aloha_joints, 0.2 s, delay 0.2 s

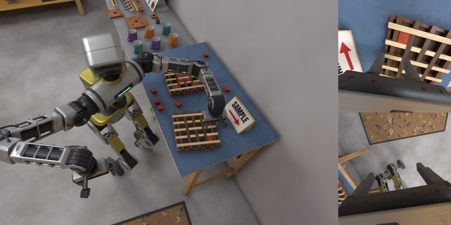R joints 2 116 14 120 -59 90 -117, 314 -345 192, 0 0 -100, -50 -86 0, 110. L joints 83 39 -72 86 -101 103 1, 516 221 90, 6 6 -100, -68 -73 -8, 50. Torso joints 342. Base. Camera 649 -352 983, -33 45 -83, 78 63 3
[1.449, 0.683, -1.249, 1.503, -1.771, 1.803, 0.024, 0.46, 0.040, 2.027, 0.239, 2.100, -1.035, 1.567, -2.040, 1.00, 0.342, 0.000, 0.000, 0.000]

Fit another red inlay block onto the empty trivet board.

[1.395, 1.015, -1.188, 1.751, -1.691, 1.810, -0.023, 0.46, 0.040, 2.027, 0.239, 2.100, -1.035, 1.567, -2.040, 1.00, 0.342, 0.000, 0.000, 0.000]
